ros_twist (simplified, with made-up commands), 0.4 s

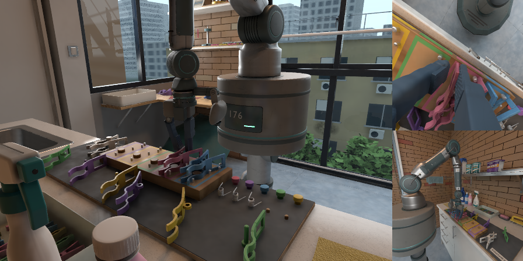R 394 -61 68, 0 1 -100, -28 96 1, 15. Base. Camera 967 414 347, -76 -58 -28, -60 80 -3

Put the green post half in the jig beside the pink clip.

twist: {linear: {x: -0.001, y: 0.002, z: 0.037}, angular: {x: 0.00, y: 0.00, z: 0.00}}
gripper: {position: 0.015}
cmd_vel: {linear: {x: 0.000, y: 0.000}, angular: {z: 0.000}}
